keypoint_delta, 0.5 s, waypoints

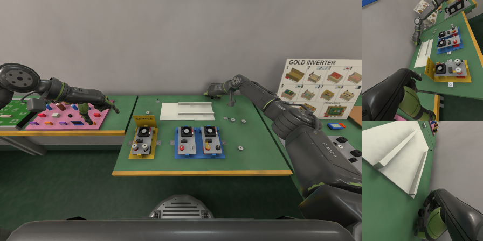R 202 503 616, 12 87 48, -97 0 25, 17, tips 17 24 107, 17 70 107, 6 44 74, -10 40 66, -21 39 59. L -303 355 319, 0 100 0, -81 0 -58, 59, tips 15 4 124, 15 -97 125, 7 -44 74, -10 -40 66, -21 -39 59. Base. Head 0 50. Camera 501, 0 77 64, 100 0 0

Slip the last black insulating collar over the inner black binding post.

R499500500492500503510500498t500505499i500492500m500500500r500500500l500500500 L500500500496500498504500503t500501500i500500500m500500500r500500500l500500500 B500500500
